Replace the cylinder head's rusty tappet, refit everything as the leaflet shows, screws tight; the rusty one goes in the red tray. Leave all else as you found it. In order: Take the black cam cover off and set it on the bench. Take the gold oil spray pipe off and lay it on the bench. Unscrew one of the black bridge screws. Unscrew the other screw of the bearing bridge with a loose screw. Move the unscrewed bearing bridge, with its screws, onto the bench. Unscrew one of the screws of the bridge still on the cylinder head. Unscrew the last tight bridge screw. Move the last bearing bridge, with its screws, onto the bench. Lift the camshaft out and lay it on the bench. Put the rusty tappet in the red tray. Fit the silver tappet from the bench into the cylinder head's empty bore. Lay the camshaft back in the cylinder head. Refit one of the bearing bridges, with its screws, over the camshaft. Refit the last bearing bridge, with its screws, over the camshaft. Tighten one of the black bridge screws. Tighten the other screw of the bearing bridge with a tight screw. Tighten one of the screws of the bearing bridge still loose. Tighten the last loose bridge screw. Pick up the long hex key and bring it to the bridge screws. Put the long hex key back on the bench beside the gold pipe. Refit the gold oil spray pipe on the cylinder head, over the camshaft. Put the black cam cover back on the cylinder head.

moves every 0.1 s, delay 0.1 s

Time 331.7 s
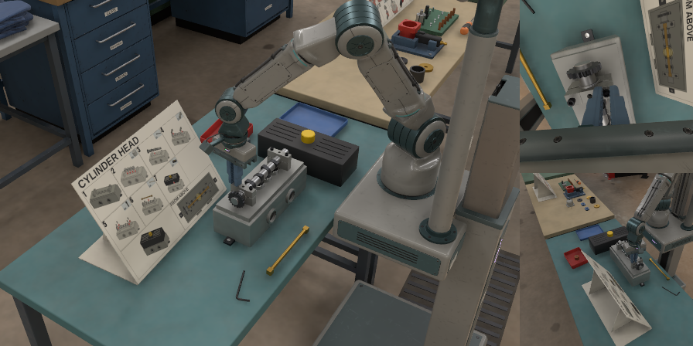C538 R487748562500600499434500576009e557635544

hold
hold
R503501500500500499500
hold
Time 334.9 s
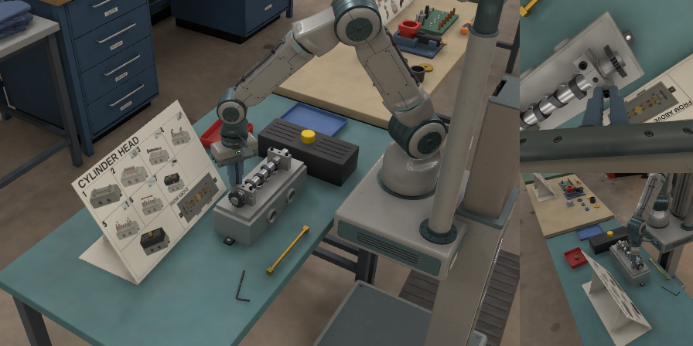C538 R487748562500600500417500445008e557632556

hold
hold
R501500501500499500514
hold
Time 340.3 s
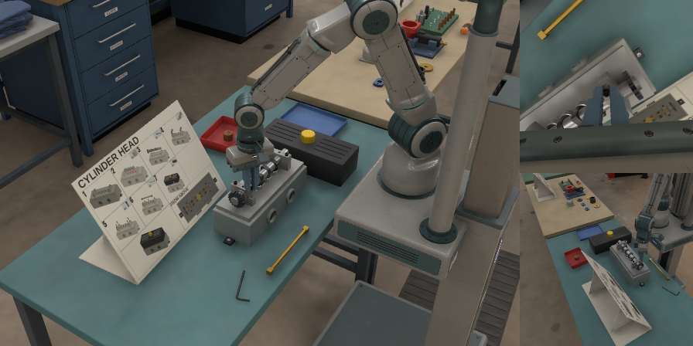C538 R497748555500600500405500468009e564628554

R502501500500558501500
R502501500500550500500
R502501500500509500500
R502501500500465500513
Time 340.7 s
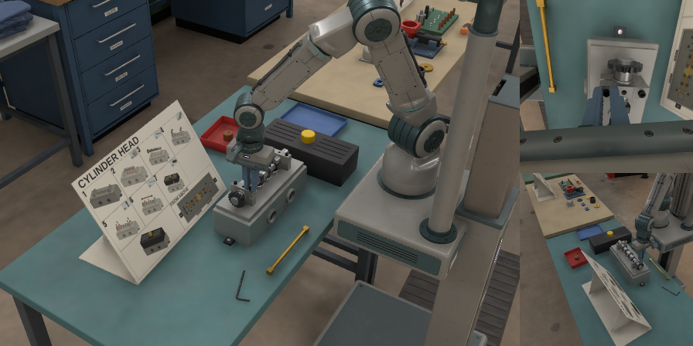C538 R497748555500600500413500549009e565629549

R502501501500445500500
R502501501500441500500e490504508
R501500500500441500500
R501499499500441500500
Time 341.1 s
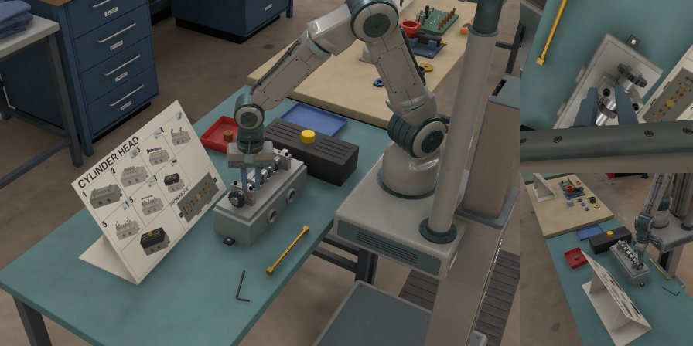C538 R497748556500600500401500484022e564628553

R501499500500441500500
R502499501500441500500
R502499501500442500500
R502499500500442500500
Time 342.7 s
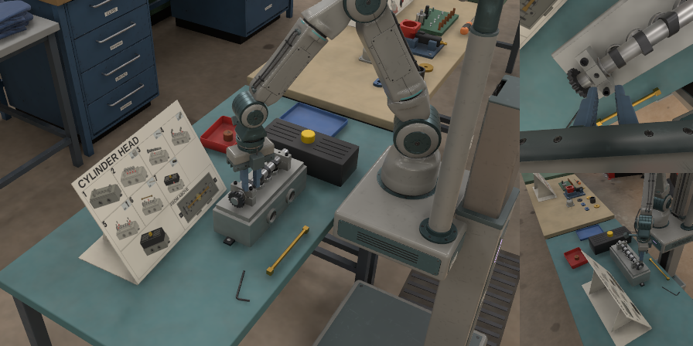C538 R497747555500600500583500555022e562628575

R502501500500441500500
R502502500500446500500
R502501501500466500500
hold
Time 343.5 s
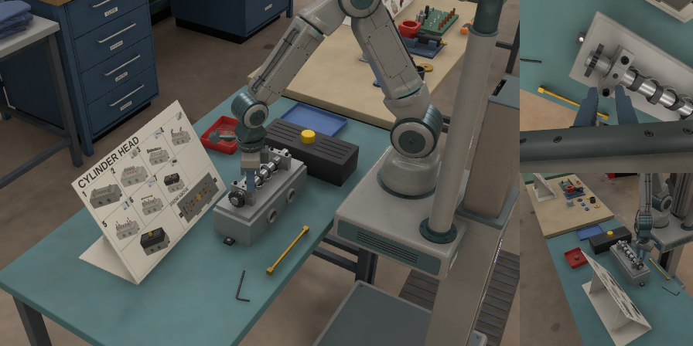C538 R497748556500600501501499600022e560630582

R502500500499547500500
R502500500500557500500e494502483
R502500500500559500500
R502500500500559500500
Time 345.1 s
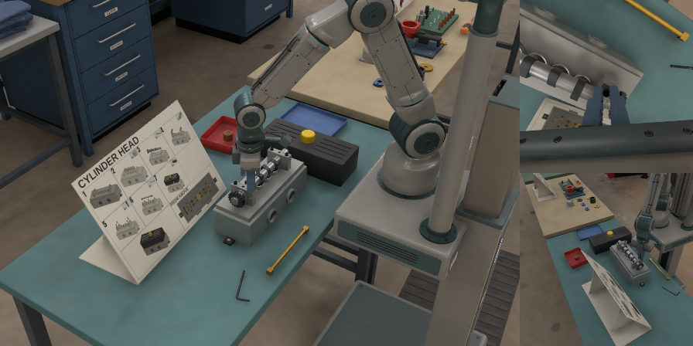C538 R497748556501600500487500401009e563628561

R501501500500559501500
R501501501500559500500
R501501501500559500500
R501501501500558500500
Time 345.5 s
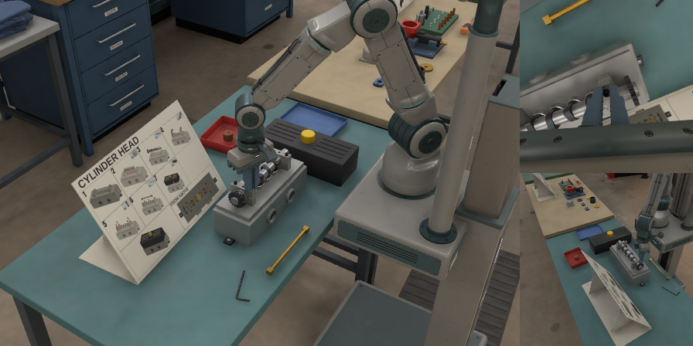C538 R497748555500600500415500448009e564628556

R501501501500558500500e493508479
R502501501501559500500
R502501501501551500500
R502501501500509500500
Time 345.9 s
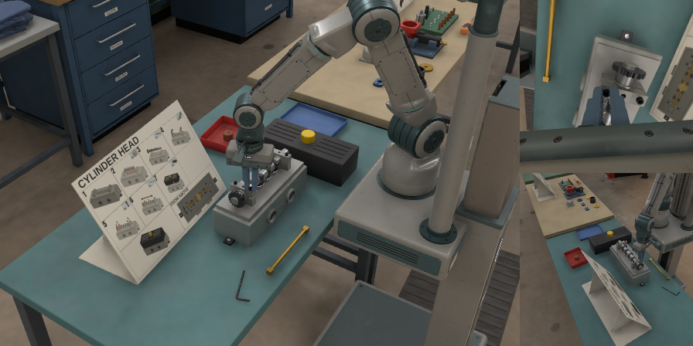C538 R497748555500600500406500534009e565629549

R502501501500465500513
R502501501500445500500
R502501501500441500500
R502500500500441500500
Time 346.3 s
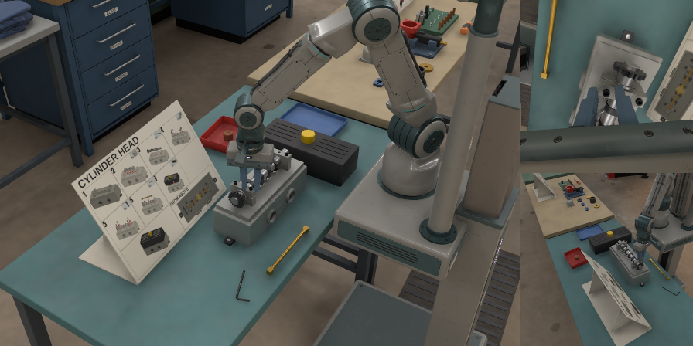C538 R497748556500600500400500506022e564629551

R501499499500441500500
R501499500500441500500
R501499500500441500500
R502499500500442500500
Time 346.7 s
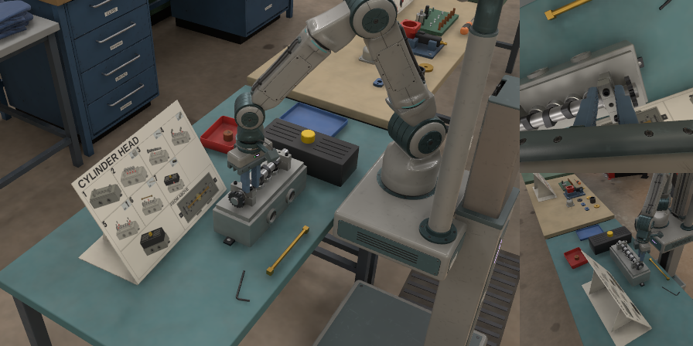C538 R497748556500600501433500426022e564628557

R502499500500442500500
R502500500500441500500
R501500501500441500500
R501500501500442500500
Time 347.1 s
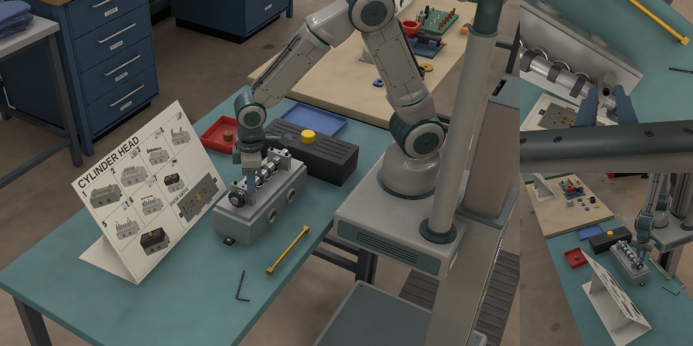C538 R497747555500600501516501401022e564627563

R502500500500442500500e489504508
R502500500500441500500
R502500500500441500500
R501500501500441500500
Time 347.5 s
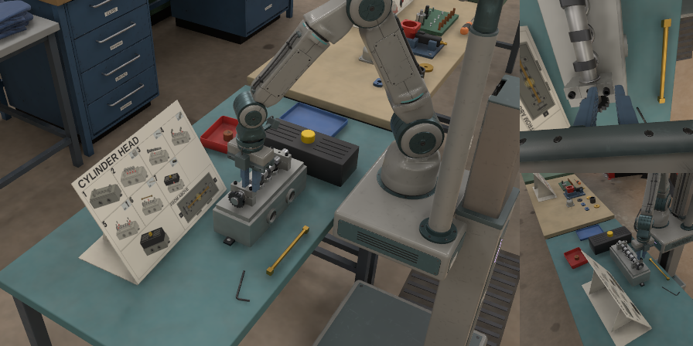C538 R497747555500600500587500450022e563627567

R501500501500441500500
R502501500500442500500
R502501500500442500500
R502501501500441500500
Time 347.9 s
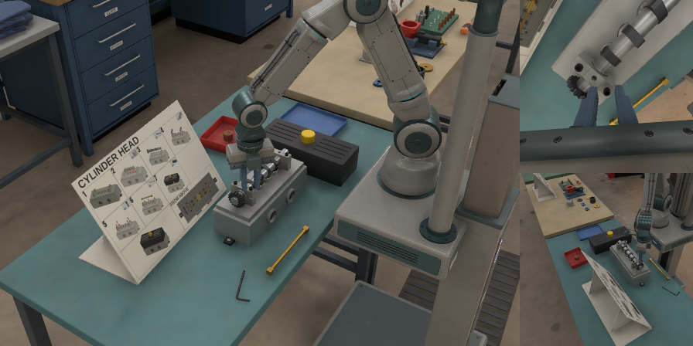C538 R497747555500600500593500536022e562628573

R501501501500441500500
R502501500500441500500e489508513
R502501500500446501500
R502501500500466501500
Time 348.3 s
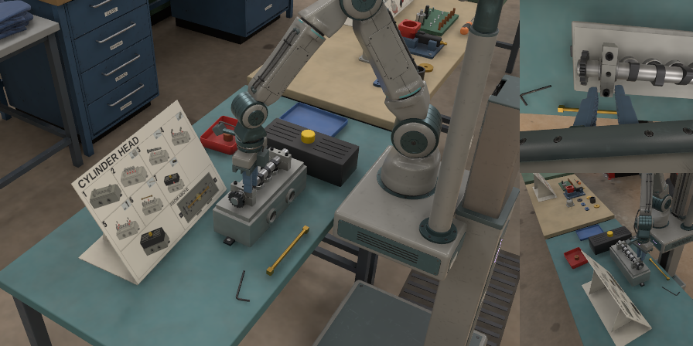C538 R497748556500600500530499595022e560629579

hold
hold
R501500500500500500500
hold
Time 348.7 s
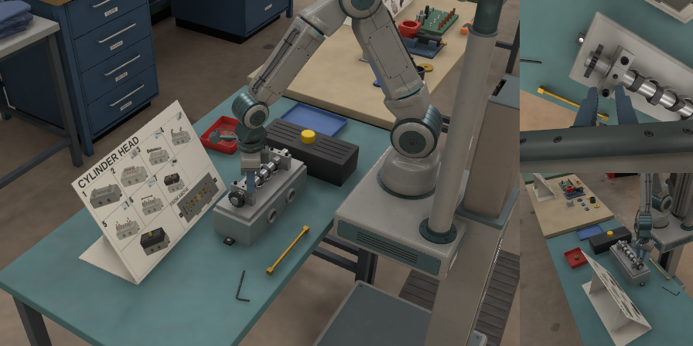C538 R497748556500600500501500600022e560630581

R502500500500504500478
R502500500499525500500
R502500501500547500500
R502501500500557500500
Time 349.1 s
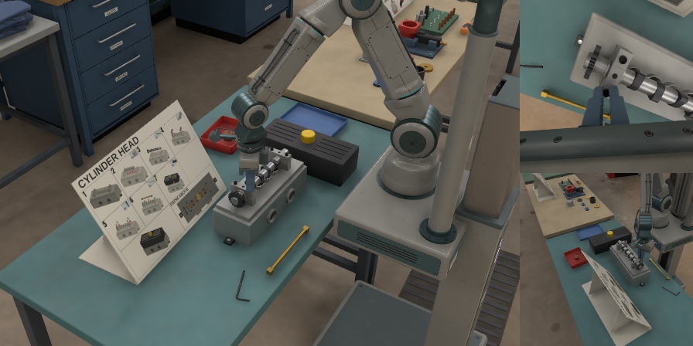C538 R497748555500600500516500599008e560630580

R502501500500559500500
R502501500500559500500
R502501500500558500500
R502501500500558500500
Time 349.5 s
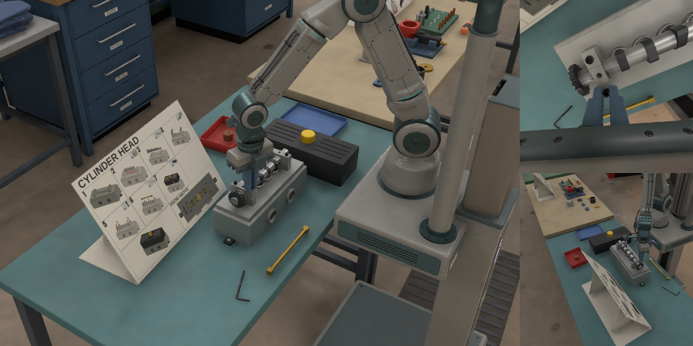C538 R497748556500600500586500550008e561628574

R502501500500559500500
R501501500500559500500
R501501500500558500500
R501501500500559501500
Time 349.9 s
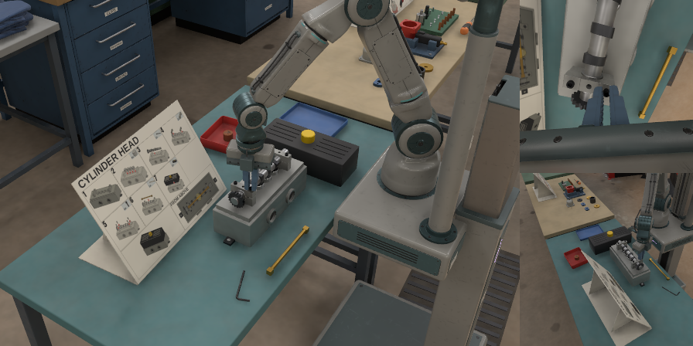C538 R497748556500600500593500464008e562628569

R501501500500559501500
R501501500500559500500e492505484
R501501500500558500500
R501501500500558501500
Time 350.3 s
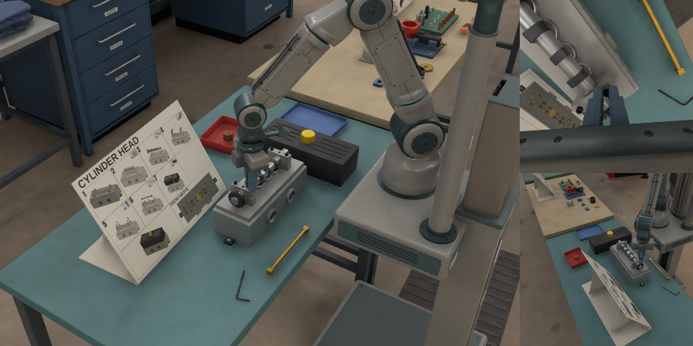C538 R497748556500600500531500405008e563628563

R501501500500559501500
R501501500500559501500
R501501500500559500500
R501501501500559500500
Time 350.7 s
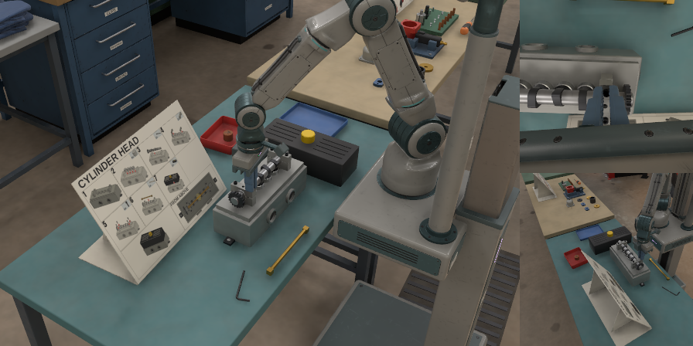C538 R497748555500600500446500416008e564628558

R501501501500558501500
R501501501500558501500e492507480
R501501501500559500500
R502501501500559500500
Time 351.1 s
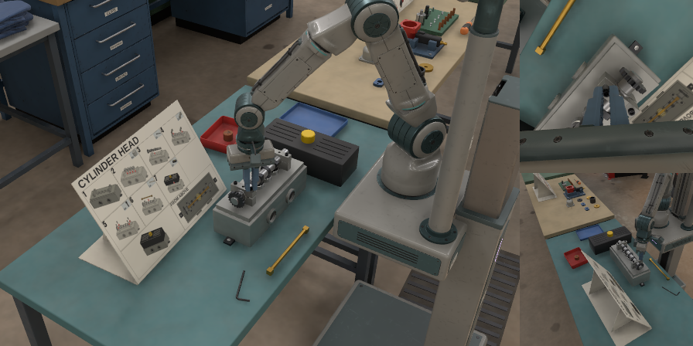C538 R497748555500600500401500489008e564629552

R502501501501550500500
R502501501501509500500
R502501501500465500514
R502501501500445500500
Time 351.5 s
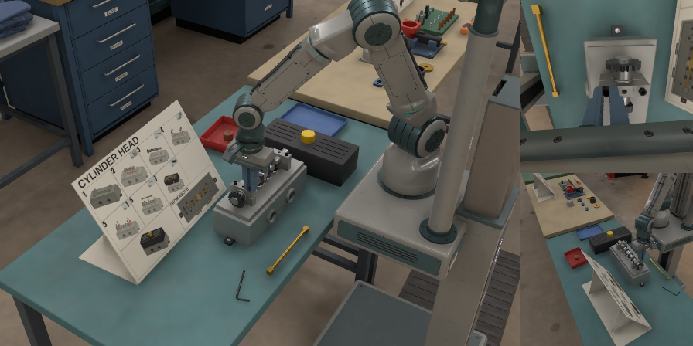C538 R497748555500600500411500545008e564629547

R502501501500441500500
R502500499500441500500
R501500499500441500500
R501499500500441500500
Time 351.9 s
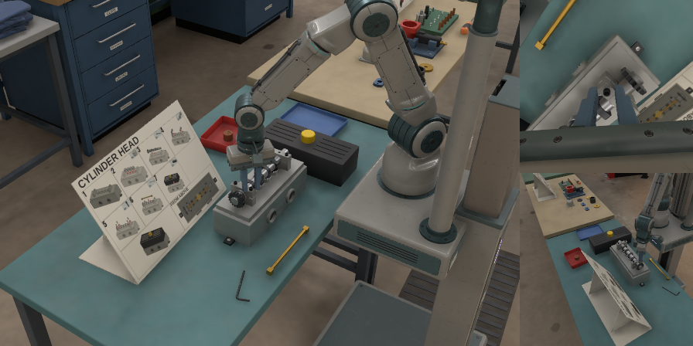C538 R497748556500600500407500462022e564628554

R501499501500442500500
R502499500500442500500
R502499500500441500500
R502499500500441500500
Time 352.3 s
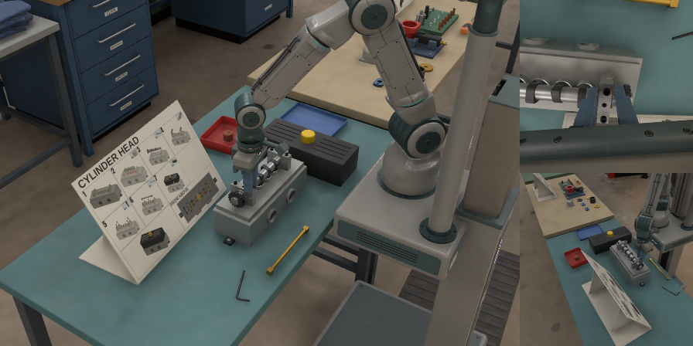C538 R497748556500600501471500404022e563628560

R502500501500442500500e490505508
R501500501500442500500
R501500500500441500500
R502500500500441500500
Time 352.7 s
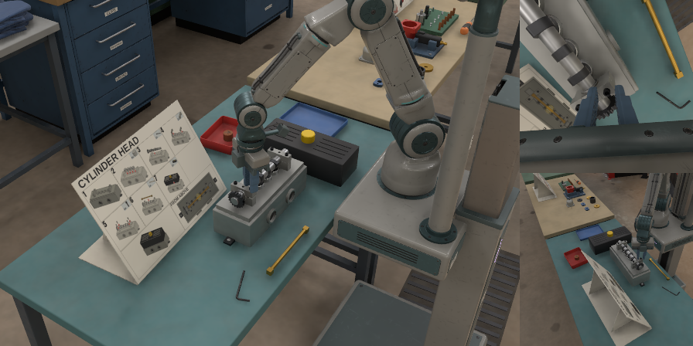C538 R497747556500600500556500417022e563627565

R502501501500441500500
R501501501500441500500
R501500500500442500500
R502500500500442500500
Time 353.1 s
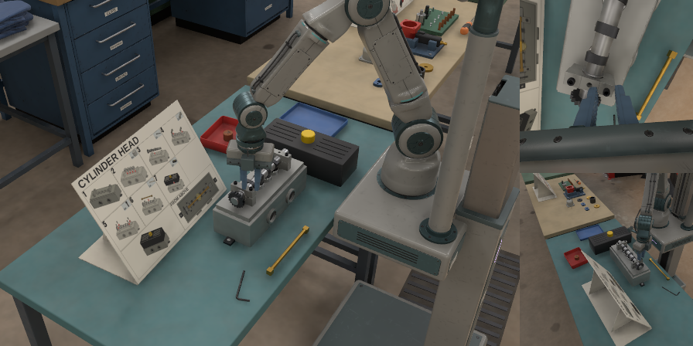C538 R497748556500600500600500493022e562628570

R502500500500441500500
R502501501500441500500
R501501501500442501500e489507512
R502502500500442501500
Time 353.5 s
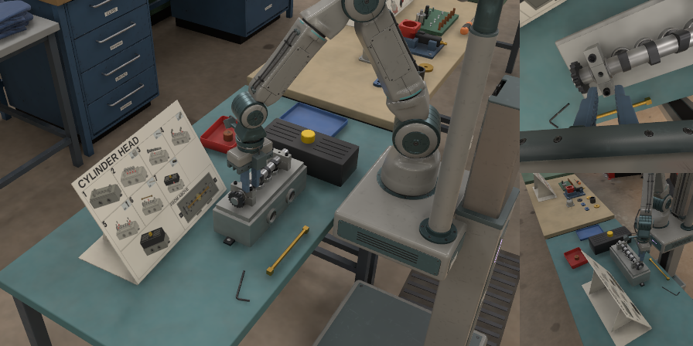C538 R497748556500600500569500573022e561629577

R502502500500445500500
R501501501500466500500
R501500501500488500500
hold
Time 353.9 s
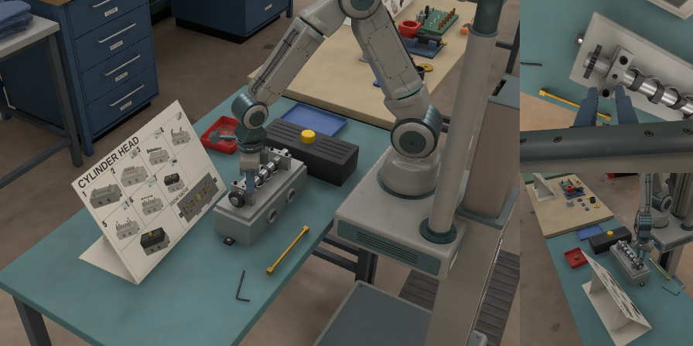C538 R497748556500600500502500600022e560630581

hold
R502500500500525500478
R502500500500550501500
R501500499500559501500
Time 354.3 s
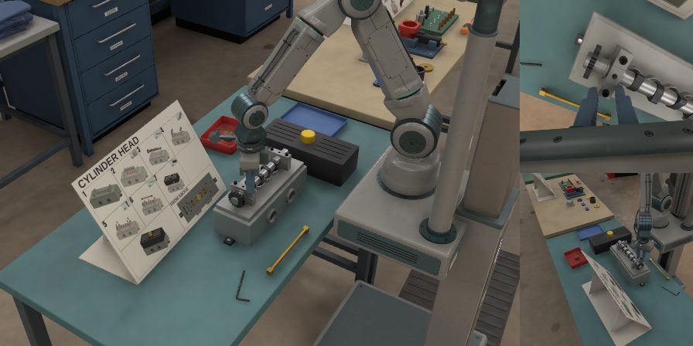C538 R497748556500600500515499599020e560630580

R502500500500559500500
R502500500499558500500
R502500500500558500500
R502500500500559500500
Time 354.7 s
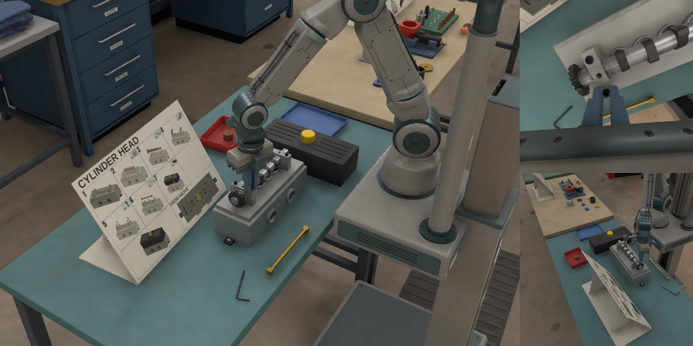C538 R497748556500600500586500551009e561628574

R502501500500559500500
R501501500500559500500
R501501500500559500500e493504484
R501501500500558501500
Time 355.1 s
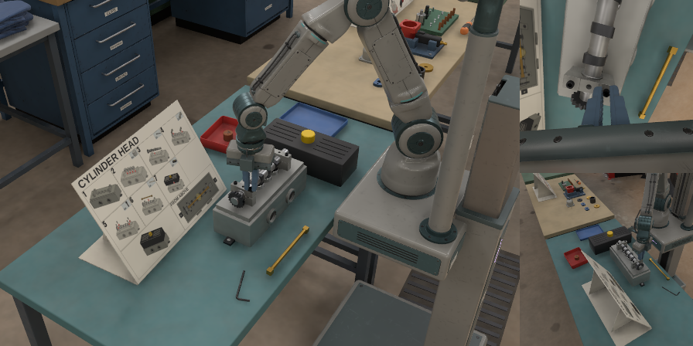C538 R497748556500600500593500464009e562628569

R501501500500558501500
R501501500500559500500
R501501500500559500500
R501501500500559501500
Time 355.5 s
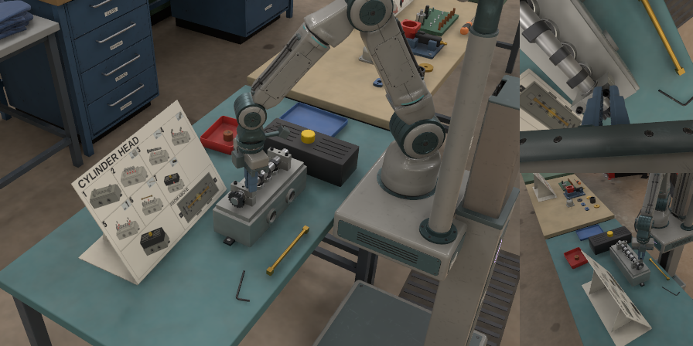C538 R497748556500600500531500405009e563628563

R501501500500559501500
R501501500500558500500
R501501500500558500500
R501501500500559500500
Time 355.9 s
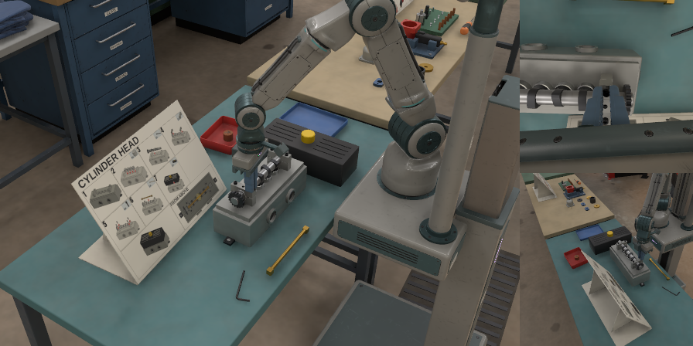C538 R497748555500600500446500416009e564628558

R501501501500559501500e492507480
R501501501500558501500
R501501501501558500500
R502501501500559500500
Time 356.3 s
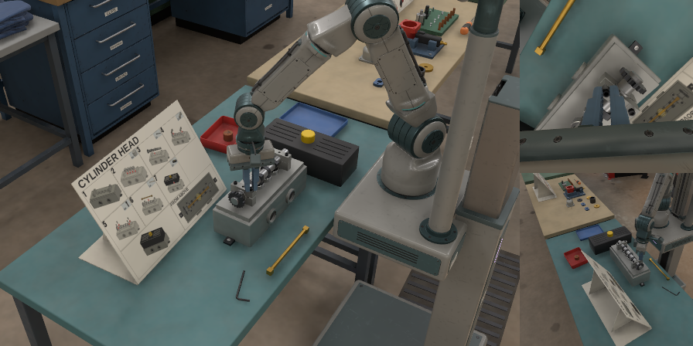C538 R497748555500600500401500489009e564629551

R502501501500551500500
R502501501500509500500
R502501501501465500513
R502501501500445500500
